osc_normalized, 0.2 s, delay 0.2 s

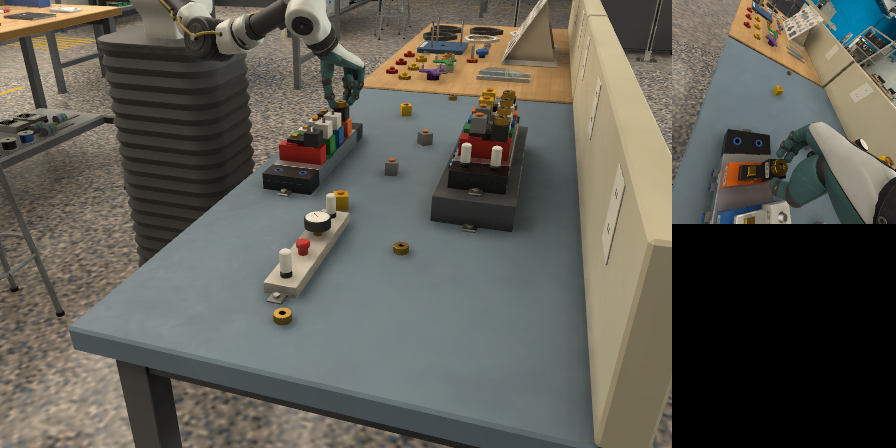R 597 -332 113, 0 0 -100, 49 87 0, 29, tips 15 24 124, 23 69 125, 6 69 125, -10 40 66, -22 39 60. Base. Camera 1006 -1582 479, -28 84 -46, 95 32 -1

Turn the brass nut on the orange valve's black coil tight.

[0.000, 0.000, 0.000, 0.000, 0.000, 0.000, 0.65, 0.001, 0.017, 0.006, 0.000, 0.003, 0.001, 0.000, -0.017, 0.000, 0.000, 0.000, 0.000, 0.000, 0.000, 0.000, 0.000, 0.000, 0.000]
